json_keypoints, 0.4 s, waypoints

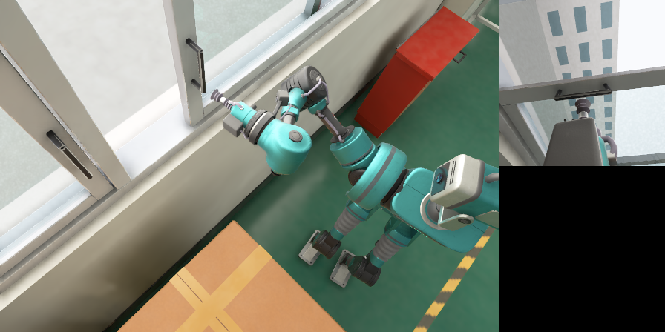R 277 -560 1393, -5 -100 1, 10 0 99, 40. Camera 595 -306 1969, -37 -17 -91, -57 82 7
{"arm": {"points": [283.3, -440.0, 1392.4, 274.2, -560.0, 1363.6, 280.4, -559.8, 1423.3]}}

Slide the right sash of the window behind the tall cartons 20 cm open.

{"arm": {"points": [283.9, -435.8, 1392.5, 274.7, -555.6, 1363.3, 280.9, -555.6, 1423.0]}}
